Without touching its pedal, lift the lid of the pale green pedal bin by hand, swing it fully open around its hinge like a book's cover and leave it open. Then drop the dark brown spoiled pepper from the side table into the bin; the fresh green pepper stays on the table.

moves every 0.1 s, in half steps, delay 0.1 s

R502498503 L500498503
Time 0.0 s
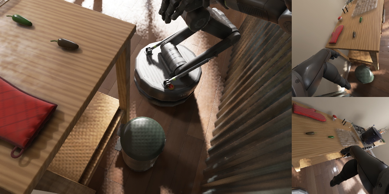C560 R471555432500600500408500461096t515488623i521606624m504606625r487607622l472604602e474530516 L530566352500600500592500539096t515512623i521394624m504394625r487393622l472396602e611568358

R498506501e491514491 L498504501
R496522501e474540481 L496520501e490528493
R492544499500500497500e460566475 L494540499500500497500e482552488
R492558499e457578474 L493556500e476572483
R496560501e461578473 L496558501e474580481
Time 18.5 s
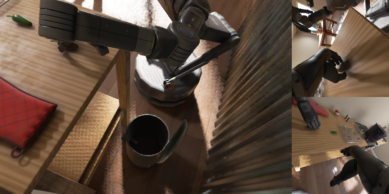C560 R471574432500600500408500461096t515488623i521606624m504606625r487607622l472604602e461558506 L448607358451587511479500402034t515479624i521429625m504430625r488429622l473432609e531592348

Lt500495500i500505500m500505500r500505500l500504500
Lt500495500i500506500m500505500r500505500l500504500
Lt500495500i500506500m500505500r500506500l500504500
Lt500498500i501507500m500505500r500506500l500504500
Lt499500500i501508500m500500499r500506500l500504500
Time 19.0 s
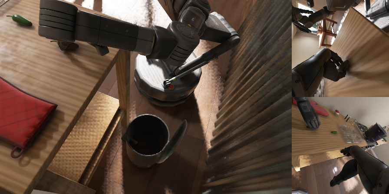C560 R471574432500600500408500461096t515488623i521606624m504606625r487607622l472604602e461559506 L448607358451587511479501402023t515473625i520435626m504437626r488439622l472440609e531592348

Li501509499r500506500l500504500
L500504500497500500500i500510499r500506500l500504500
Lt501493499i500506498m500502500r500503500l500501500
Lt502486497i500507497m500504500
L500496500t502481495i500510496m500505499
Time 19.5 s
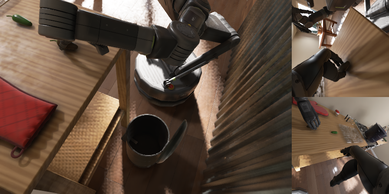C560 R471574432500600500408500461096t515488623i521606624m504606625r487607622l472604602e461559506 L448607359451587511479500402022t515474625i521438627m504438625r488446622l472444609e530592348

L500484500i500511496
L503466500i499512496m501505498
L504452502t501489498i499509498m501504499
L510452503t501489497
L508460501
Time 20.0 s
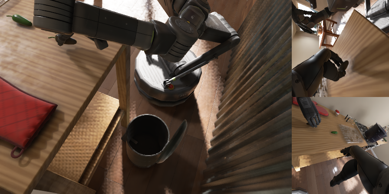C560 R471574432500600500408500461096t515488623i521606624m504606625r487607622l472604602e461558506 L448600358451587510479500402019t515472625i521438626m504438625r488446622l472443609e529588350

L507476500
hold
hold
hold
hold
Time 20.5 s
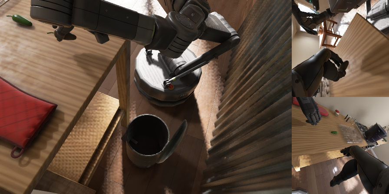C560 R471574432500600500408500461096t515488623i521606624m504606625r487607622l472604602e461558506 L449597357451587510479500402019t515473625i521439626m504439625r488446622l472443609e528586351

hold
L523486498500496500500
L546474492498494501500
L572468483498490501500t502488497
L588474479498488501500
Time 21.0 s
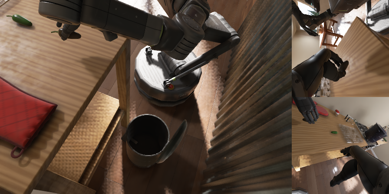C560 R471574432500600500408500461096t515488623i521606624m504606625r487607622l472604602e461558506 L454594356451587508482499402019t515473625i521439626m504439625r488446622l472443609e532586350

L602484474497484500500
L610492471496482501500t502486496m500504498
L612504471496482501500t502484496i499510497
L612514471497482502500t502483496
L608530472496482501500
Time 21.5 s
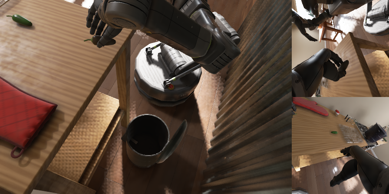C560 R471574432500600500408500461096t515488623i521606624m504606625r487607622l472604602e461559506 L481593348449586498496496400018t516472625i521438626m504439625r488446622l472443609e557591343

L603542476496482501500t501484495m500504498
L595560479496482501500
L586574483496482501500
L572588488494482499500
L559596493494482499500
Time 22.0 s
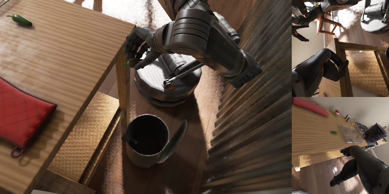C560 R471574432500600500408500461096t515488623i521606624m504606625r487607622l472604602e461559506 L505607341449585486513492401018t517472624i521438626m504439625r488446622l472443609e583607342

L547604496494480499500t500486497i500510497
L537608500496480501500t500485496e574566538
L530610504494480499500t500484496e570552543
L523612505494478499500e565544547
L516612508493478500500e555542547
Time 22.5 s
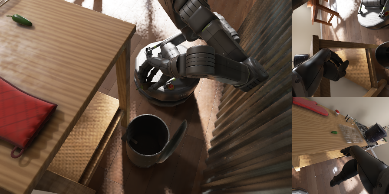C560 R471574432500600500408500461096t515488623i521606624m504606625r487607622l472604602e461559506 L515635340453584473530487406018t516472625i521439626m504439625r488446622l472443609e602625351

L513616511493478500500e555538549
L508616511493480500500e548532547
L507616513493480500500e540522543
L504614512493478500500e538516539
L504614512493478500500e528510532
